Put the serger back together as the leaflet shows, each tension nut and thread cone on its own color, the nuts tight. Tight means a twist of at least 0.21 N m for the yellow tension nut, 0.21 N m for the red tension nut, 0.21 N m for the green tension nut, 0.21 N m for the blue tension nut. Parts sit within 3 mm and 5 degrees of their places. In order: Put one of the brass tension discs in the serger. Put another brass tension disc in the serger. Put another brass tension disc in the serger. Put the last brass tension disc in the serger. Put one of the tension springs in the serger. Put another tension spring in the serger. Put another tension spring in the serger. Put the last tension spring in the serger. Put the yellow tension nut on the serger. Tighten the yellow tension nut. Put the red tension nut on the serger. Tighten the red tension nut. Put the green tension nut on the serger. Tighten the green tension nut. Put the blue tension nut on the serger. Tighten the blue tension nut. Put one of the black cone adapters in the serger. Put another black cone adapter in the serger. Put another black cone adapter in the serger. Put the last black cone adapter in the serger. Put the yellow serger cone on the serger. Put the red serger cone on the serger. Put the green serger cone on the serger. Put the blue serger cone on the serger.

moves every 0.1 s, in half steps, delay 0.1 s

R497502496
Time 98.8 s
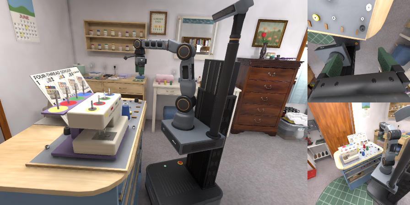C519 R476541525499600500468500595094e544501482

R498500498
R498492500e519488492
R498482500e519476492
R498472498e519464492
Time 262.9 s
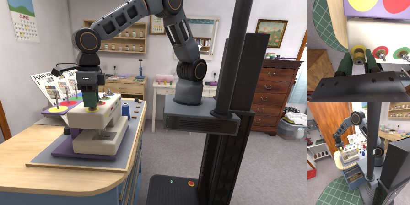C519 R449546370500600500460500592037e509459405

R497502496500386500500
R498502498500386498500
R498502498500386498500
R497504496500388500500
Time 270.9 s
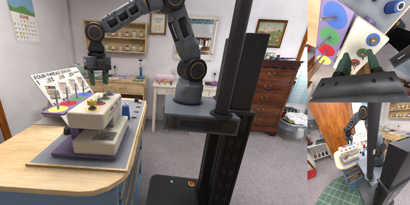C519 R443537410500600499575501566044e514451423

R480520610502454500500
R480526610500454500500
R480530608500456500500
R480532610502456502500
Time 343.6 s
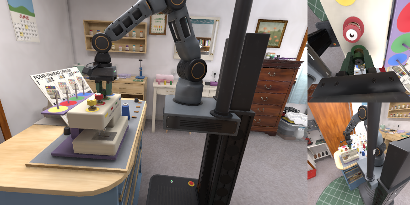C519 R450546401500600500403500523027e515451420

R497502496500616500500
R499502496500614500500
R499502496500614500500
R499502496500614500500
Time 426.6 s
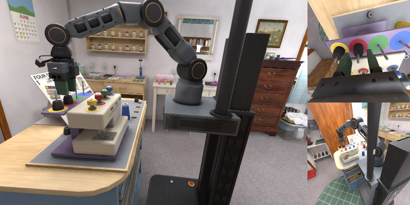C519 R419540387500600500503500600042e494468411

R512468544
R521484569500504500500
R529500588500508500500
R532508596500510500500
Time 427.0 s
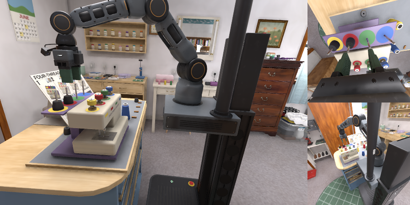C519 R422532396500600500505500600048e499462416

R532516596500512500500
R532518594502512500500
R535522597502514498500
R535526601502514498500
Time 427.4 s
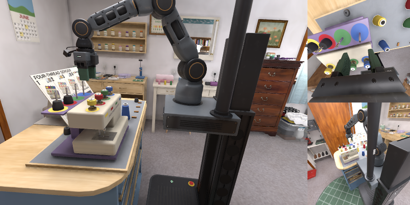C519 R429534416499600500513500599048e506455425

R535528601500514500500
R533528600500514500500
R533528602502516500500
R533530602502516500500
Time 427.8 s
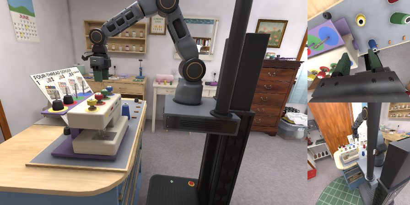C519 R438540441500600499524501597048e512451434

R535530601502514500500
R535530601502514500500
R535530599502516500500
R535532599502516500500
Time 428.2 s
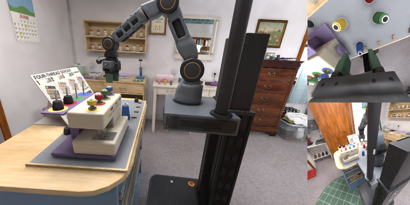C519 R445545460500600500534500594048e514451439

R535532599500514500500
R533534600500514500500
R535536599502514498500
R533536600502514500500
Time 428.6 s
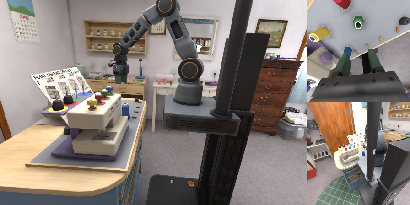C519 R453553484500600499545501589048e513453450

R533538598502516500500
R535542597502516500500
R532548596502514500500
R532552594502514500500
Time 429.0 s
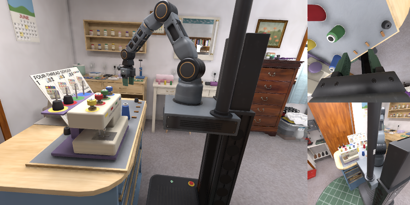C519 R461561505500600499554501584048e512458461

R531560590502514500500
R530566584502512500500
R524576571502510500500
R518582554502506500500
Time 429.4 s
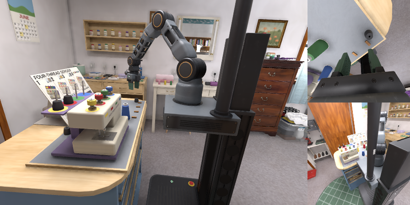C519 R467573524500600500562500579048e509467474

R510574529
R504560511
R498538500
R497524496
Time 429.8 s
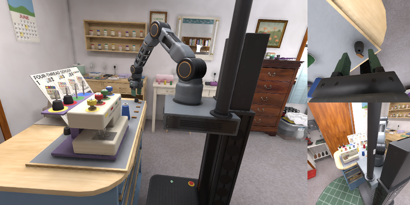C519 R469587531500600500563500578048e506475481

R497510496
hold
R499502496
hold
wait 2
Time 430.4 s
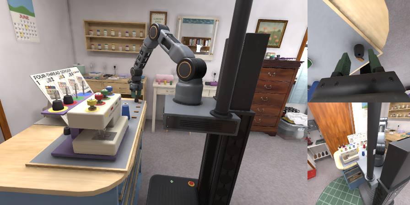C519 R469589531500600500563500578048e506476481

R501502496
R503500495
hold
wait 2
R502516498
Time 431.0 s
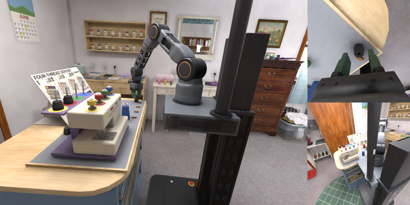C519 R470588530500600500563500578048e506476481

R502532500
R502540500
R500536498
R499526496500502500500
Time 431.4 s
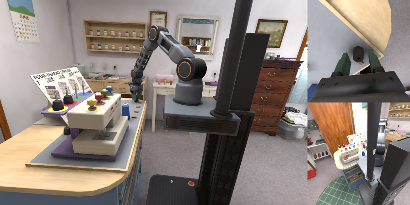C519 R470595531500600500563500578048e504480484

R499516496
R501508496500500500500
R501504496
hold
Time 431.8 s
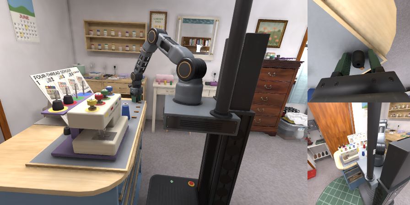C519 R470597531500600500563500577048e504481484

R500500498500500500473
hold
hold
R499502496
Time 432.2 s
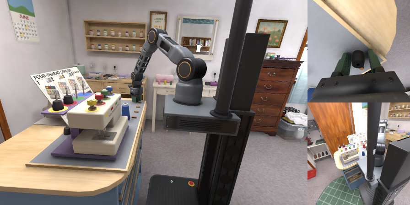C519 R470597531500600500563500577044e504481484

hold
hold
hold
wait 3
R501484496
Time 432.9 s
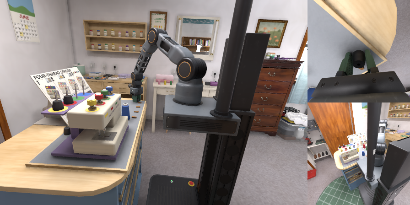C519 R470597531500600500563500577033e504481484

R499464494
R493440485
R488426470500498500500
R480420449500494500500
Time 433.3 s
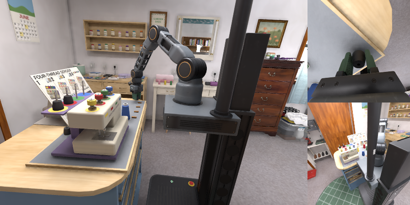C519 R469590530500600500563500577033e506477482

R475422431500490498500
R469428422500488498500
R468436417500486498500
R465442411500484500500
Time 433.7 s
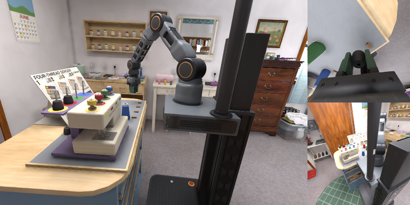C519 R465574517500600500558500581033e508464470

R464448407500484500500
R462452405500486500500
R462454405500486498500
R461456403498484498500
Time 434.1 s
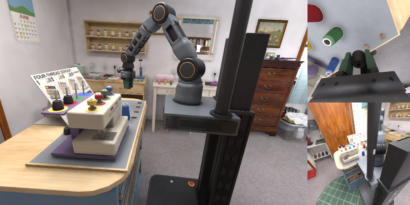C519 R458562499500600501549500587033e510457457

R461458403498484500500
R461460402500486500500
R461462400500486500500
R461464400498484500500
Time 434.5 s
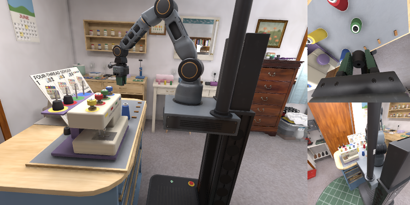C519 R449551477500600501538499592033e513452445

R459464402498484500500
R459464402500486498500
R461464402500486498500
R461464402500484500500
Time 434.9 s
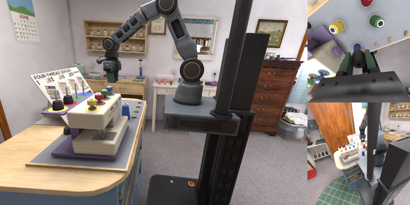C519 R442544459500600500529500596033e512451439

R461466402498484500500
R459468400498486500500
R459470400500486500500
R461470400500484500500
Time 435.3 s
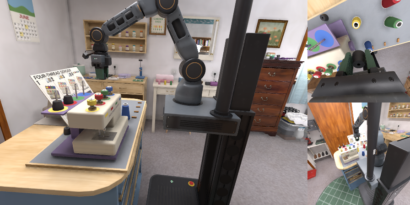C519 R434536439500600500518500598033e510452432

R461472400500486500500
R459476400500488500500
R461482402500488500500
R465494411498492500500
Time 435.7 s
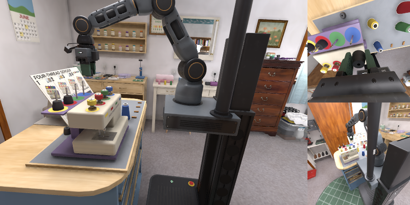C519 R426529418500600501508499600033e505456425

R469506424498496500500
R478522449
R487532472500498500500
R494528489
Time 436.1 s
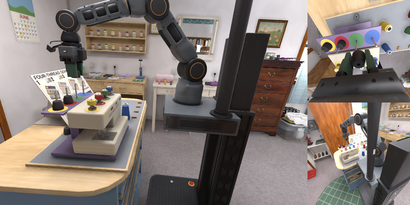C519 R420531402500600500504500600033e497463418

R497520494
hold
hold
hold
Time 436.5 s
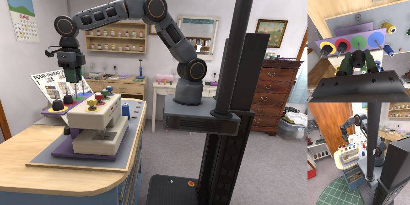C519 R420534402500600500503500600033e497463418

R500502498
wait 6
R498506498
R496510499
R496512499
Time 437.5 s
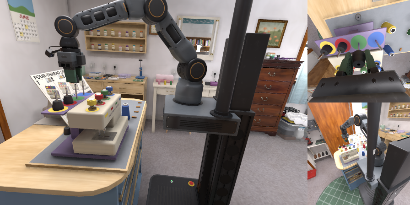C519 R420534402500600500503500600033e497463418

R498510498
R500510498
R497510496
hold
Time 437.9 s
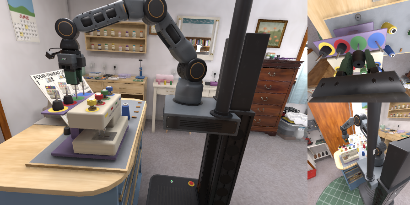C519 R420536402500600500503500600033e497463418

hold
R498502498
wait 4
R496504499
hold
hold
hold
R496518499
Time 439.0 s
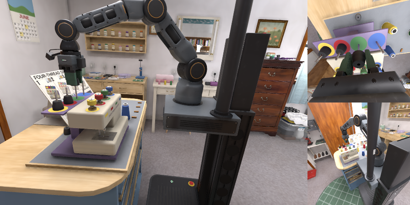C519 R420537402500600500503500600033e496464418

R496536499
R496548501
R496550501
R496548499
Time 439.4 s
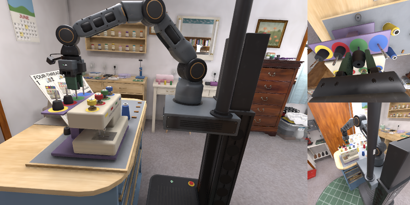C519 R420542402500600500503500600033e495465417

R496546499
R496536499
R496522499500500500510
R496512501500500500509
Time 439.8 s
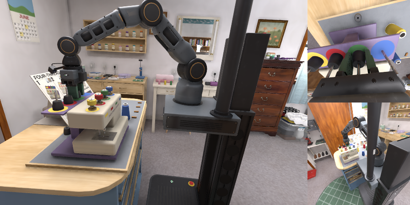C519 R419551402500600500503500600033e492468417

hold
hold
R499502496
hold
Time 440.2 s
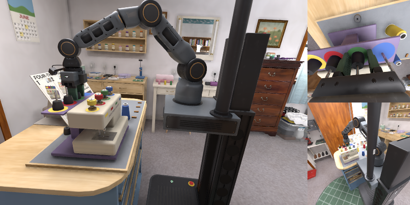C519 R419552403500600500503500600043e492468417

hold
hold
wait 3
R497484496
R497464496
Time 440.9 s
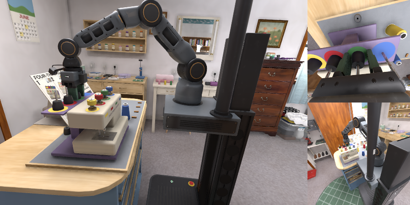C519 R419552402500600500503500600042e492468417

R497442496
R498430498
R495434505500502498500
R488444514499506496497
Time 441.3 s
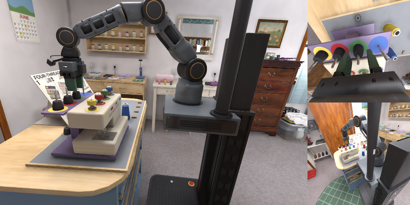C519 R419539402500600500503500600042e496464418

R478466537500514490500
R470484559499526484500
R467508571496540476500
R467526573493550473500
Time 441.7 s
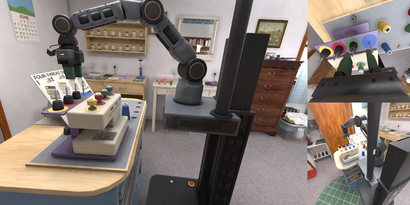C519 R415532412508600498518500598039e490469423

R468548567490554469500
R472562558488554470500
R475572550485554472500
R477576541481554475500
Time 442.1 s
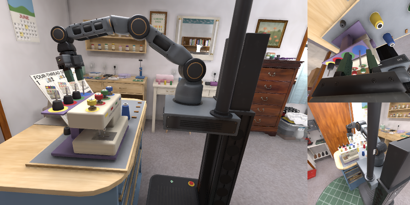C519 R409541426526595483554500584039e478486431

R480582532479554477500
R481588520477554478500
R482590499474554482500
R484588481473554485500
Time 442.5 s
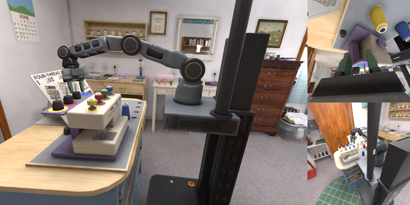C519 R405558432530585457582499557039e472503440

R489586461471554487500
R490582449472552491500
R492574438473548495500
R496568434477542496500
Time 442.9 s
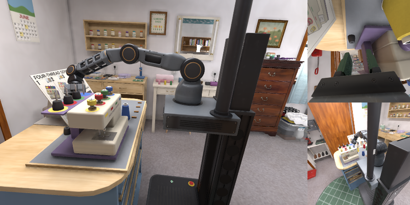C519 R402575424516571432598500522039e471507442

R499556441486526499500
R499542453494512501500
R500526469
R501514482
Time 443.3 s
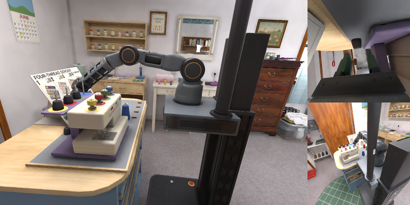C519 R402585413504564423600500505039e470509440

R500508490500500500500
hold
hold
hold
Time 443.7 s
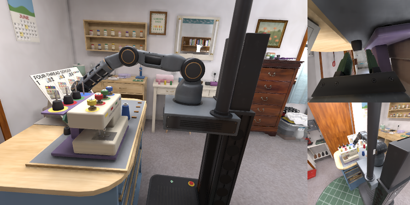C519 R402587412504564423600500505039e470510439

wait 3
R502504498
hold
hold
R500502498
hold
R499504496
R495512483
